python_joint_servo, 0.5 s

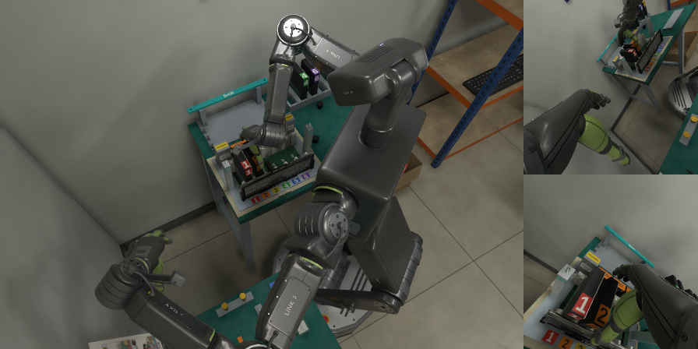R joints 105 7 -114 120 -110 94 -33, 377 -23 137, 1 1 -100, 84 -54 0, 96, tips 15 -18 120, 21 112 121, 4 113 122, -12 113 118, -27 107 100. L joints 134 97 -114 98 -61 89 127, 346 447 271, -1 -1 -100, -49 87 -1, 96, tips 15 12 123, 21 -106 124, 4 -106 125, -13 -107 122, -28 -104 102. Torso joints 463. Base. Camera -20 566 1136, 28 -45 -85, -87 -49 -2
right.servo_j([1.835, 0.121, -1.983, 2.102, -1.913, 1.637, -0.572])
right.gripper.move(0.096)
right.move_thumb(0.015, -0.018, 0.120)
right.move_index(0.021, 0.112, 0.121)
right.move_middle(0.004, 0.113, 0.122)
right.move_ring(-0.012, 0.113, 0.118)
right.move_little(-0.027, 0.107, 0.100)
left.servo_j([2.342, 1.689, -1.995, 1.716, -1.057, 1.554, 2.224])
left.gripper.move(0.096)
left.move_thumb(0.015, 0.012, 0.123)
left.move_index(0.021, -0.106, 0.124)
left.move_middle(0.004, -0.106, 0.125)
left.move_ring(-0.013, -0.107, 0.122)
left.move_little(-0.028, -0.104, 0.102)
torso.move(0.463)
base.move(0.000, 0.000, 0.000)

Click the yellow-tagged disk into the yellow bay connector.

right.servo_j([1.871, 0.135, -1.945, 2.111, -1.867, 1.653, -0.598])
right.move_index(0.021, 0.112, 0.120)
right.move_ring(-0.012, 0.113, 0.119)
right.move_little(-0.029, 0.110, 0.098)
